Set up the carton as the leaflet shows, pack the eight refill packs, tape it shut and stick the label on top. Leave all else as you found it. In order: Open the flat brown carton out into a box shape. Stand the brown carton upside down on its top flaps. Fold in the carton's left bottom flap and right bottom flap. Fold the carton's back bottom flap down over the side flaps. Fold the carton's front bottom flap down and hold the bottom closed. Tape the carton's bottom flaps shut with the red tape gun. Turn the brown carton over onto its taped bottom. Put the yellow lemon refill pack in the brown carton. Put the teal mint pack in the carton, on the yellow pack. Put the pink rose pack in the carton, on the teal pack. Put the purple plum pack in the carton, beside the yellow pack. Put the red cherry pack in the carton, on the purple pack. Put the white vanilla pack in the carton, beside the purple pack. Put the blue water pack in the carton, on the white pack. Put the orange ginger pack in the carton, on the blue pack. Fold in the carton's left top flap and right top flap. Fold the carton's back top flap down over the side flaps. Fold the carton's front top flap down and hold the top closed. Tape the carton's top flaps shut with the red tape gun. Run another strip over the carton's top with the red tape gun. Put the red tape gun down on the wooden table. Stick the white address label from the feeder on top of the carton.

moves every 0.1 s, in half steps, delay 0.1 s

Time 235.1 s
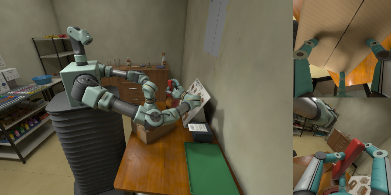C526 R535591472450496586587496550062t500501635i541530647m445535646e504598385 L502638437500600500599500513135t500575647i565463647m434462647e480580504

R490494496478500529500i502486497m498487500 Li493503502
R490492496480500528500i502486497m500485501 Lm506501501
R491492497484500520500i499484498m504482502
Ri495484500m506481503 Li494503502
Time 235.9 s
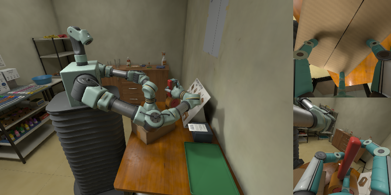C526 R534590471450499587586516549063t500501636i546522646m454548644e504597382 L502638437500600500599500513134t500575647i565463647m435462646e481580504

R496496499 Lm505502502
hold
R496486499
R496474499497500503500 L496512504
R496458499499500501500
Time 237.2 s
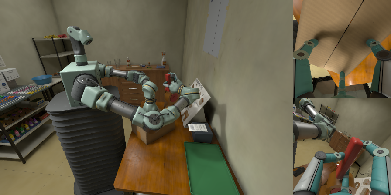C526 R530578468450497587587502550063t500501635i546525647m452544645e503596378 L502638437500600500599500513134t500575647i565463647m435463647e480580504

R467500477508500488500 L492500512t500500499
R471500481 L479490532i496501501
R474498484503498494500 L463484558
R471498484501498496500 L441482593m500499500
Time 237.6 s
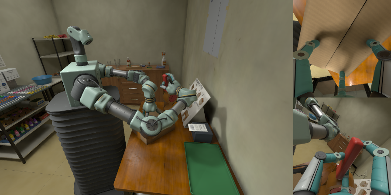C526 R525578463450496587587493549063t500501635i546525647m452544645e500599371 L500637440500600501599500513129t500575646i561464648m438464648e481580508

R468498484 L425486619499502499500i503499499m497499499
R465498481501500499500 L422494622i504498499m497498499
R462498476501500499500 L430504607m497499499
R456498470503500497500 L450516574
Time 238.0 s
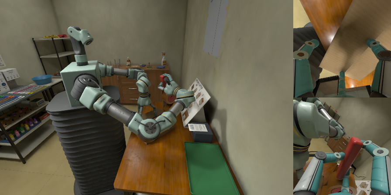C526 R521579461450496586586490550063t500501635i546524647m453545644e498600368 L491635456501600500599499512133t500575646i563463647m436463647e478580523

R448500462504500496500 L469522542
R433502452505500494500 L485522519i501500500
R417506439508500491500 L492520509
R401510427508500488500e430524416 Lm503500501
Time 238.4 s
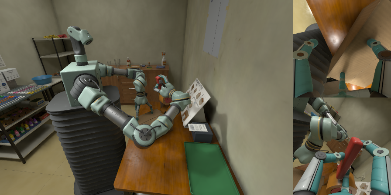C526 R513579455450495586586485549063t500501635i546525647m453544645e493603361 L486638463501600499599499512137t500576646i565462647m432462646e475582533

R392516422511500485500i494498499m492489502
R386516417512498484500i491496499m492489503 Lt500498501m504499501
R384520417512498484500i490494498 Lm505499501
R385524415512498484500i489488498m498486503 Lt500497502
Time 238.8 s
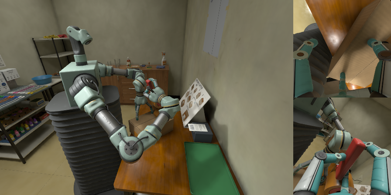C526 R496580442450494586584474547069t500504633i544530646m447546645e481606346 L486638463502600498599499512138t500577646i565462647m432463646e474583534

R386530414512496484500i489483498m504482503e393486404 Lm506499502
R391538412515494481500i491479498m508480503e390478409 Lt500496502
R393544412516494480500e391470418 Lm507498502
R395548411518492478500e391460423 Lt500496501
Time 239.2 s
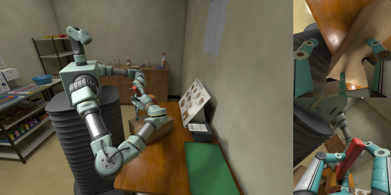C526 R479585429448492585580460545066t500503634i544527646m449546645e464604331 L486638463502600498599498512137t500577647i565462647m432463646e474583534

R396548412518492478500e397444429 Lm508499502
R399548415518490481500e408434437 Lm508499502
R405546417518490481500e409458454
R406548419518492478500e398486468 Lt500496501m509499502
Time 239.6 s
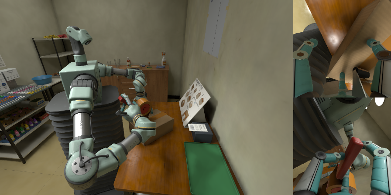C526 R463592415444490582572445543064t500501635i545525646m451546645e447597319 L487638463502600498599498512137t500576647i565462647m433462646e474583534

R406552416520492475500e389510482
R406560419524492471500e391518491 Lm509500502
R412568421530492465500i497500501m496487501 Lm510500503
R422582431535494459500i495499501m497486501
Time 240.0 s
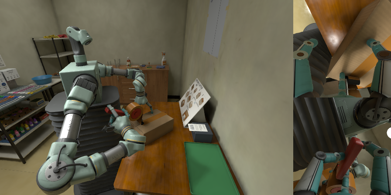C526 R447602400439489578558427535064t500502635i544526646m450545645e426597315 L487638463502600498599498513137t500576647i565462647m433462646e474583534

R433596440541496453500i493497501m499485501
R443612450544496453500i492490501m503483502 Lm511500502
R449622458544496453500i491483500m506481503 Lt500496501
R458618466539498457500i491479499m509480503 Lm511501502
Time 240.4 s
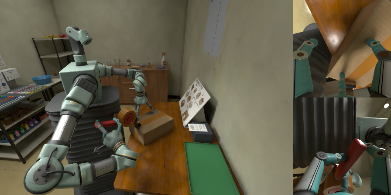C526 R437618391434487574536408516067t500504633i542531647m448544644e419600316 L487638463502600498599498513136t500576647i565462647m433461646e474583534

R465604473531498463500 Lt500495501m511501502
R475572483522500474500
R484540491i499493499m495487502 Lm512502503
Ri500490498m496487503
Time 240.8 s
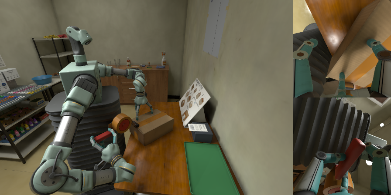C526 R433632387432487572519402500065t500503633i543529647m449542645e420602317 L487638463502600498599498513136t500576646i565462647m433461646e474583534

Ri501487497m497486503
R497498500496498502500i499484498m502483504
R499498501i496482498m507481503 Lm513503503
Ri493481498m511478502
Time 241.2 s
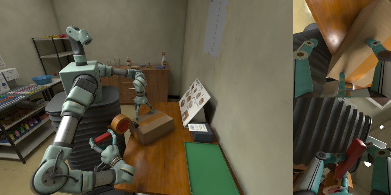C526 R433633387432488572518402500068t500503633i544530646m446543646e420602317 L487638463502600498599498513136t500576646i565462647m434461646e474583534

hold
R496500502 Lt500494501
R490506499506500503500 Lm513504504
R483514498511500500500
R483520498518500495500 Lt500494502m514504504
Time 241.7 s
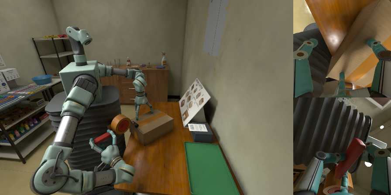C526 R433633387432488572518402500064t500503633i543529646m449542646e420602317 L487638463502600498599498513136t500576646i565462647m434461646e474583534

R487520502519500491500
R497516506518498489500 Lm514505503
R503514508512498490500 Lm514505503
R503516508i499489501m494488500
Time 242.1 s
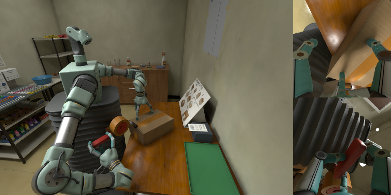C526 R431637386432483571514402489064t500503633i543530646m448539646e420605318 L487638463502600498599499513136t500576646i565462647m434461647e474583534

R500518506i498484501m495487500 Lt500493502m514505503
R496516502499498501500i496482501m496487501
R493514496496498504500i494481500m499485502
R487506488492498509500i492480499m502483503 Lm514505503
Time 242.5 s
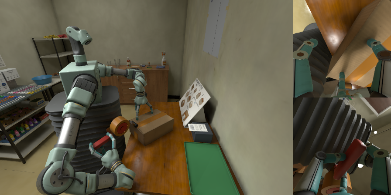C526 R431639387431482570511402486066t500503633i542531647m445539645e422607320 L486638463502600498599498513136t500576646i565462647m434461646e474583534

R479500475488500513500i491479498m506481503 Lm515506503
R476492456486498515500e495460479 Lt500492502
R478488436486498515500
R486486416489498512500i501492499m499493500 L495510506
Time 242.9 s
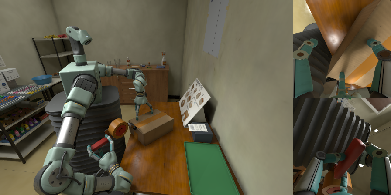C526 R428640382432482571517402491062t500501634i540532647m445533647e421603317 L486638463502600498599499513136t500576646i565462647m435462646e474583534

R491484404492500509500i503486498m499496498 L495504506
R494486407495500506500i503486498m500496498 L495494506
R496488419497500503500i501485498m501494498 L495484506m513506503
R495490444i498483499m501492500 L496476504
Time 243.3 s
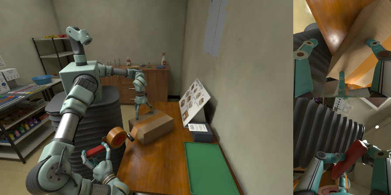C526 R427639370433482572522403496065t500503633i540535646m444534645e426594314 L486638463501600498599499512132t500574647i565462647m438463647e474583534

R495492468i495482499m502490502 L497472503t500499501m505503502
R497494486501498499500 Lt500505499m493497499
Lt500506499m488495498
R497496500503500497500 L497494500t500505498m489495497
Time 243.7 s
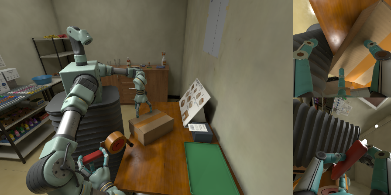C526 R427638362433482572524403497065t500503633i539536645m444533645e430589312 L486635464500600500599500512124t500570648i565462647m446467650e475580534

R497496503504500496500
hold
R497496503505500494500
Lm499500500
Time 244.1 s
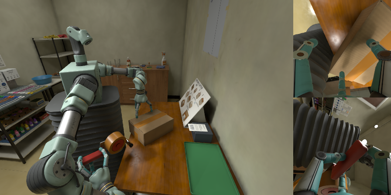C526 R427638362433482572524403497065t500503633i539536645m444532646e430589312 L486634464500600500599500512134t500575647i565462647m436462647e475579533

hold
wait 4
R494496503
hold
hold
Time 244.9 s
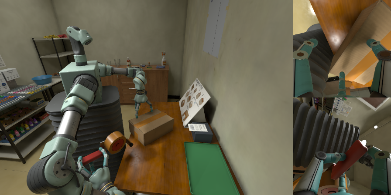C526 R427638362433481572523403496065t500503633i539536645m444532646e430589312 L486634464500600500599500512135t500576646i565462647m434462647e476579533

R497494503
hold
hold
R523476499497500500500 L497486506t500498500i499500500m501501500
R549456494492500503500e527470495 L494474516t500489500i492505500m508505500e499490510
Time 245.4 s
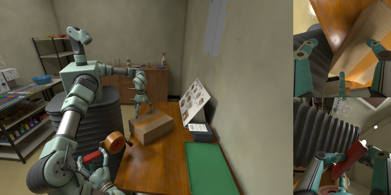C526 R427638362433481572523403496065t500503633i539536645m444532646e430589312 L486634464500600500599500512135t500575646i565462647m435462647e476579533

R584428488483500506500 L487460543500502500500t500488500i490506500m510506500e490480534
R607410485479500511500e576420494 L480458574t500490500i491505500m509506500
R624398484478500512500e611390504 L470460612t500494500i491505500m509506500
R631390485475502515500 L463464640500502500500t500496500i490505500m510506500
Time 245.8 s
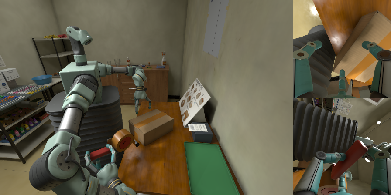C526 R442626359434485574529405507064t500503633i539536645m444532646e440577311 L484628473500600500599500511109t500562646i554469647m446469647e472576542

R631388494475502515500 L458466660500504500500t500496500i491506500m510505500
R626388508474502517500 L457468667t500494500i490506500m510505500
R617392535474502519500 L454468667t500492500i490506500m510506500
R608394560475504524500 L454468667500502500500t500492500i490506500m510506500
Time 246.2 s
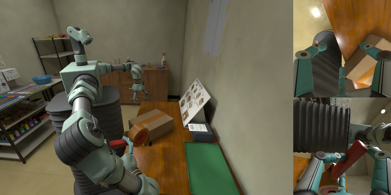C526 R461612359436490576537409520064t500503633i539536645m444532646e456563314 L479624495500600500600500510089t500557647i544475647m456475647e462572560

R604396582476506526500 L454468667500504500500t500492500i490506500m510506500
R598398597476508529500 L455470669t500492500i489506500m510506500
R599400605474508531500 L455470669t500488500i495503500m505503500
R598402610474508531500 L455470669501502501500t500488500i495503500m505503500
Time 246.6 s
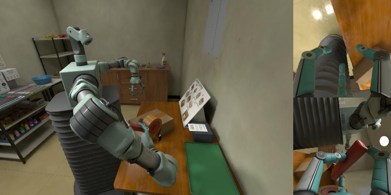C526 R479597371439492579551420532064t500503633i539536645m444532646e466550320 L472619521500600499600500508064t500546647i532482647m468482647e440566580

R599404611474508531500 L454470667501502501500t500489500
R599404611474508531500e589404613 L455470663t500495499i489506497m511506497
R598410612474508531500e585412623 L459474644500502500500t500498500i499500500m501500500
R598416618474506531500e572430616 L465478620t500498500
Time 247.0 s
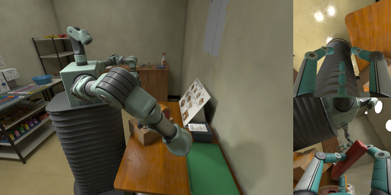C526 R497580390444494582568439542065t500503633i539536645m444532646e483531339 L465614550500600500600500507045t500535646i524486646m476486646e409560593

R597426625476506532500e560458600 L476484582
R594434628477504531500e551480583 L486490547i502499500
R591444620477504531500e544496568
R583454602480504528500e540510557 L497496506
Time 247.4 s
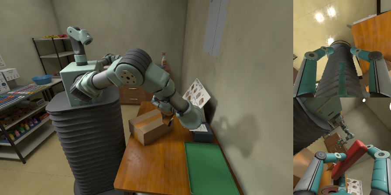C526 R510571407446496584577456547065t500503633i539536645m444533646e490525351 L462613561500600499600500507049t500533646i528484647m472484647e400559594

R566476550484504523500e528528523
R544498491489504517500e515542492
R520518423e497560451
R501530373499502501500i502486502m502497501e477572422
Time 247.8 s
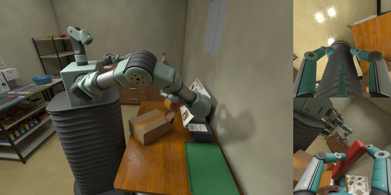C526 R521568415447497585582472550065t500503633i539536645m444533646e495527357 L462613561500600500600500507049t500533646i528484647m472484647e400559594

R483536345500502494500i500484502m503495502e461576404
R470536336500502489500i497483502m504493502e447574399
R452536340498502482500i494481501m505488502e431564398
R438536347496502475500i491479499m506484501e423552404
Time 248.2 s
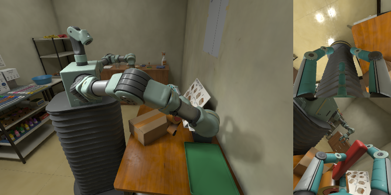C526 R519574392448499585582471549066t500504633i540536647m444536646e489538343 L462612561500600500600500507049t500533646i528484647m472484647e400559594

R424544356495500468500i491479499m507481501e412546410
R417554363493500463500e411546417
R418572377493498463500e418554429
R422592390493498463500
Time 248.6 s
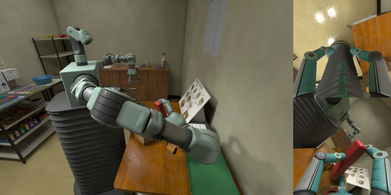C526 R508582369450510586577460549063t500502634i538535647m444531647e476546327 L462613561500600500600500507049t500533646i528484647m472484647e400559594

R427610405493498463500
R433620419493496466500e455554469
R443616438493496469500
R450608457490494472500
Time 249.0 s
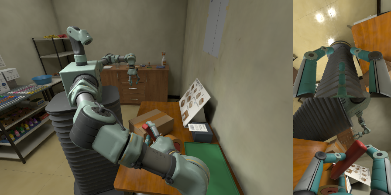C526 R498600353452522585569449552063t500502634i538535647m444531647e464555319 L462612561500600500600500507049t500533646i528484647m472484647e400559594

R457590476486490468500
R456576492482486464500
R456564506476484458500
R455560513471484454500
